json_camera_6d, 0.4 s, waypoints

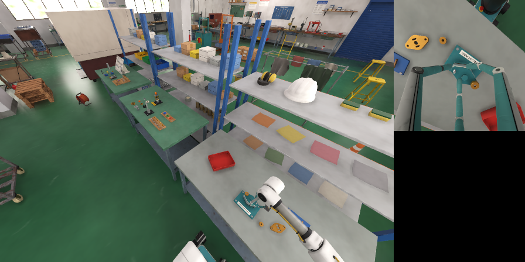R 408 497 900, 0 71 71, -72 -49 49, 42, tips 0 -28 200, 24 14 200, -24 14 199. Base. Camera 1987, 0 -71 -71
{"arm": {"position": [0.408, 0.497, 0.900], "rotation": [-0.694, 0.509, -0.510, -0.720, -0.488, 0.493], "gripper": 0.042, "thumb": [0.000, -0.028, 0.200], "index": [0.024, 0.014, 0.200], "middle": [-0.024, 0.014, 0.199]}, "base": [0.000, 0.000, 0.000]}

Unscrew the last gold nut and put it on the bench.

{"arm": {"position": [0.371, 0.448, 0.954], "rotation": [-0.974, 0.166, -0.157, -0.228, -0.689, 0.688], "gripper": 0.042, "thumb": [0.000, -0.028, 0.200], "index": [0.023, 0.014, 0.199], "middle": [-0.023, 0.014, 0.199]}, "base": [0.000, 0.000, 0.000]}
